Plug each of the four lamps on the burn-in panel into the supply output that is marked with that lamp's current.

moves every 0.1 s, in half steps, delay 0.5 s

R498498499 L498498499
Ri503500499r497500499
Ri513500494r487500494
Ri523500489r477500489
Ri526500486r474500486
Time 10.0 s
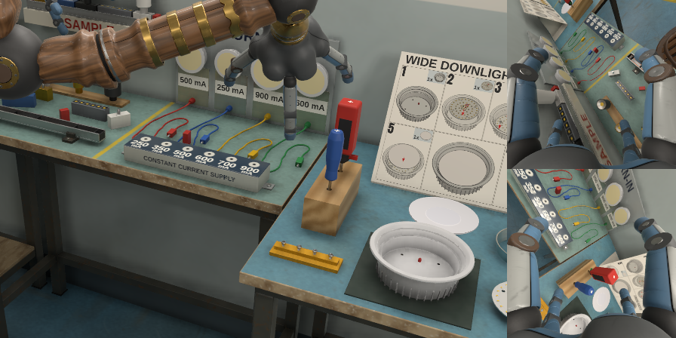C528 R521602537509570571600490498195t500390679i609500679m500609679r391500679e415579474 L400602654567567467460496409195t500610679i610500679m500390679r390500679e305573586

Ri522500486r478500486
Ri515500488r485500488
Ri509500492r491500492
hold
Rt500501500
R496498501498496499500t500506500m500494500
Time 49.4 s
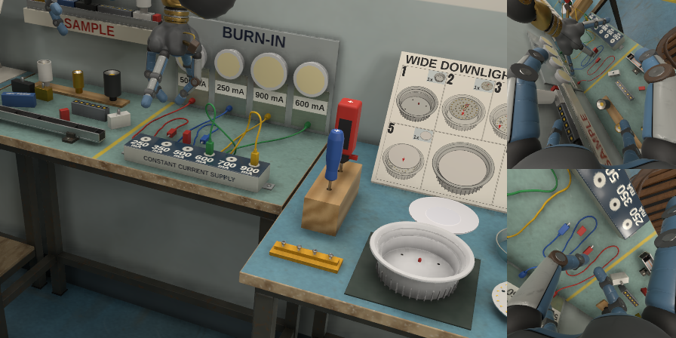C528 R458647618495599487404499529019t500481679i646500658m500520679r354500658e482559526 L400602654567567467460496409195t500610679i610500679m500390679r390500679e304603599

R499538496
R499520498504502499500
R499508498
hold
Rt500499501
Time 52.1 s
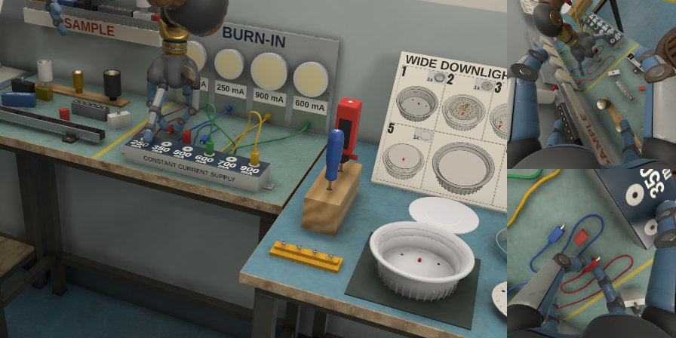C528 R457662616498600494405500531010t500486679i634500666m500515679r371500671e482565519 L400602655567567467460495409195t500610679i610500679m500390679r390500679e304603599

R533486405513504494500e520498384
R526492403508502498500m500488494r503500501
R511500403500502500500i498500501r504500501
R498508407492502502500
R491522419485502506500
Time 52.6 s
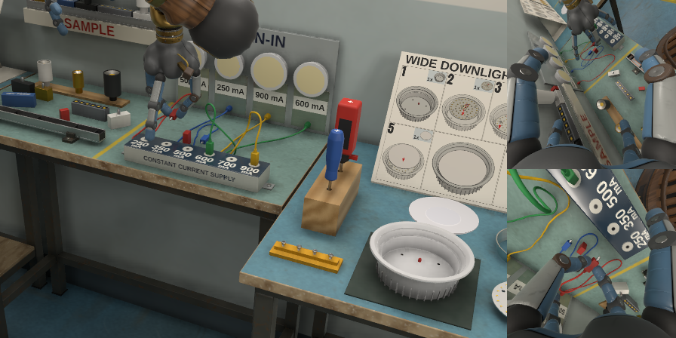C528 R462649601505599513406500533010t500486679i624500673m501515679r379500675e491567493 L400602654567567467460496409195t500610679i610500679m500390679r390500679e304602599

R490536438479502508500
R494542466478502509500
R497542490479500508500
R498532501485500504500
R498518501492500502500t500507496i499500500m499489494
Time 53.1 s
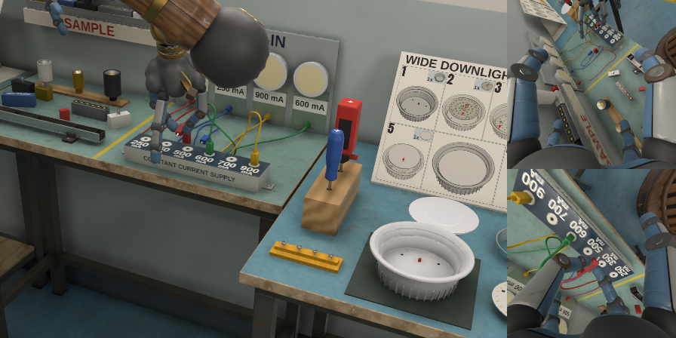C528 R467648575507598518407500536010t500486679i617500677m501515679r384500677e494566464 L400602654567567467460496409195t500610679i610500679m500390679r390500679e304603599

R499512496496500501500t500506497m499490495
R498510494t500504498i501500499m499494497r497500499
R499512498i504500498m499493496r495500498
R500512500t500504498i507500497m500494497r492500497
R501512502i508500496r492500496
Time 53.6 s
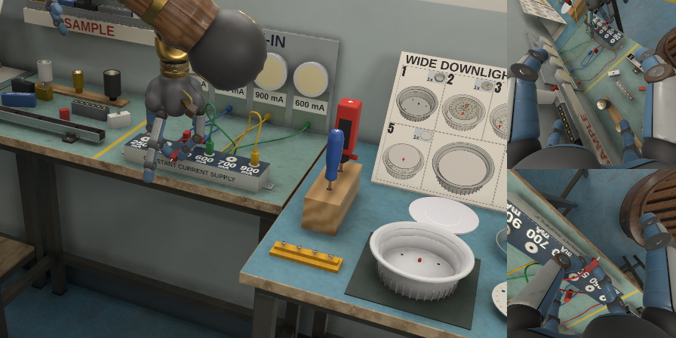C528 R465658566501600502407500537010t500486679i617500677m501515679r385500677e493567466 L401602654567567467460496409195t500610679i610500679m500390679r390500679e304602599

R501508502i507500496r493500497
R499506502r495500497
R499504502
Ri502500499
R500500500
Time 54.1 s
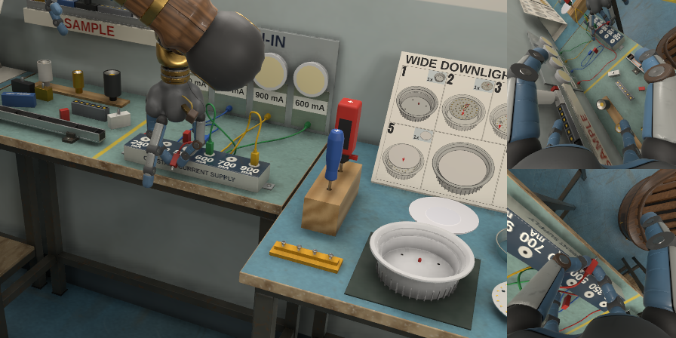C528 R465662565500600500407500537010t500486679i620500675m500516679r380500675e492569467 L401602654567567467460496409195t500610679i610500679m500390679r390500679e304602599

hold
hold
hold
hold
hold
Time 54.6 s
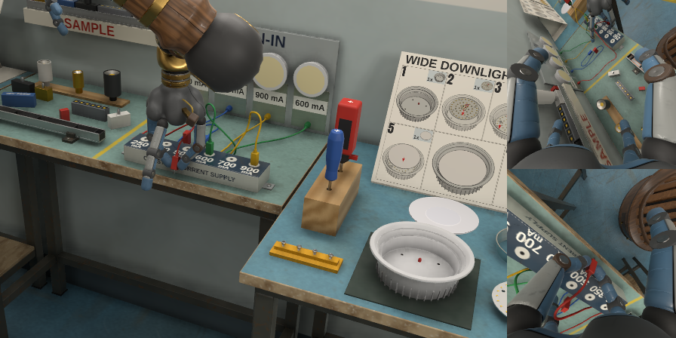C528 R466663566500600500407500537010t500486679i627500671m501516679r373500671e492569468 L401602654567567467460496409195t500610679i610500679m500390679r390500679e304602599

R498498501
hold
hold
hold
R495486491504500499500
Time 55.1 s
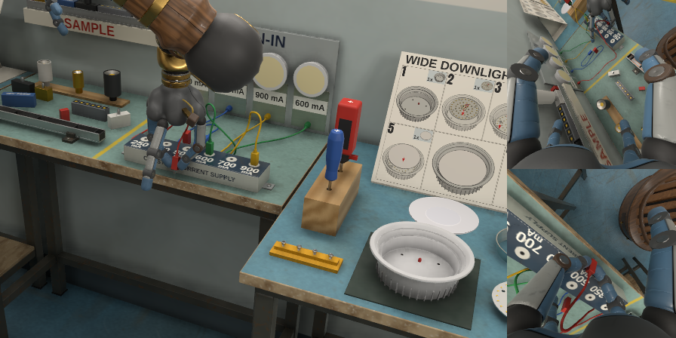C528 R466664566500600500407500537009t500486679i628500671m501515679r373500671e492569468 L401602654567567467460496409195t500610679i610500679m500390679r390500679e304602599

R494472485509500495500t500507496i501500499m499490494r499500499
R494456487519500492500t500512493i498500501m499483490r501500501
R496448493526500490500t500513492i494500503m500481488r505500503
R502456506528500490500i492500504r508500504
R508472519528500490500t500516490i492500504m500477485r508500504
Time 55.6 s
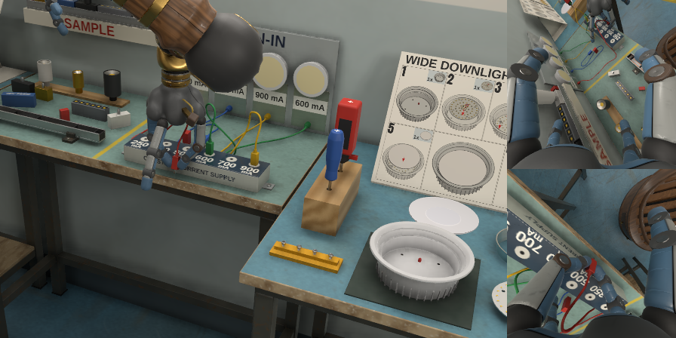C528 R466664567500600500407500537009t500486678i628500671m501515678r373500671e492569468 L401602654567567467460496409195t500610679i610500679m500390679r390500679e304602599

R514490540528500490500t500518489i494500503m500473482r506500503
R520506555526500488500t500521486i496500502m499469478r504500502
R519510551522500491500t500524484i497500502m499465475r503500502
R511508536517500493500t500526482m499462471
R505504517511500495500t500527481m500461469r502500501
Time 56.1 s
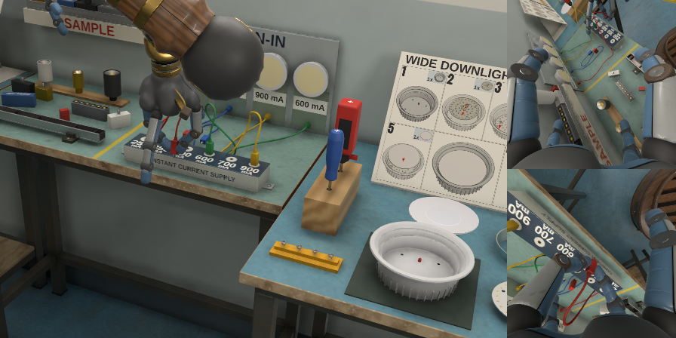C528 R465653566507598519407500537009t500487678i623500673m501515678r377500673e492567455 L400602654567567467460496409195t500610679i610500679m500390679r390500679e304603599

Rt500527480
Rt500525482i498500500m500463472
Rt500520487i496500501m499470479r503500501
Rt500514492i495500502m499478486r505500502
Rt500512493i498500501m499481488r503500501
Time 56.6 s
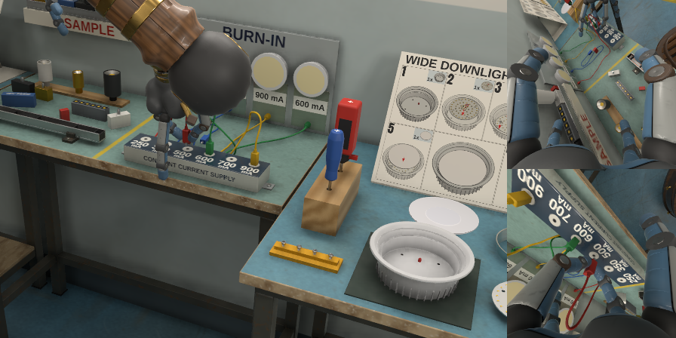C528 R470653579516591539407500537008t500487678i617500677m501514678r383500677e488572452 L401602654567567467460496409195t500610679i610500679m500390679r390500679e304602599

Ri501500500r499500500
hold
hold
hold
R500502500501500502500i502500499r499500499
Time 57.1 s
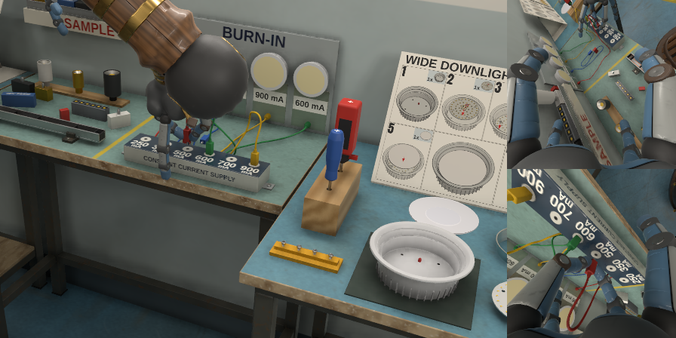C528 R471653579517590541407500537008t500487678i613500678m501515678r387500678e487572452 L401602654567567467460496409195t500610679i610500679m500390679r390500679e304602599

R500508500501500504500
R499510498501500504500
R498508499
R498508499
R499506498
R499506498
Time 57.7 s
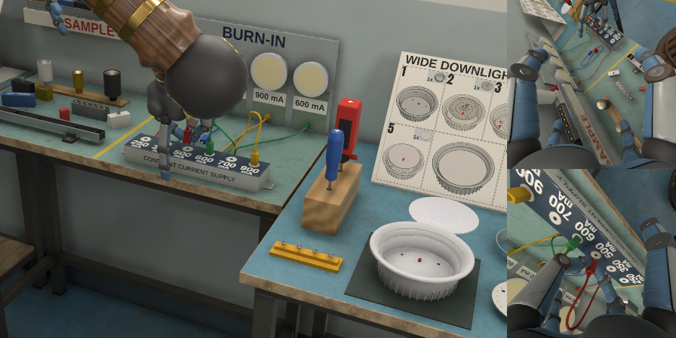C528 R471654579515590541407499537009t500486678i615500677m501515678r385500677e487572451 L401602654567567467460496409195t500610679i610500679m500390679r390500679e304602599

R499508498
R499512498t500516490m501476485
R499514498t500519488m501473482
R498516499t500521486m502469479
R498518499t500524484m502466475
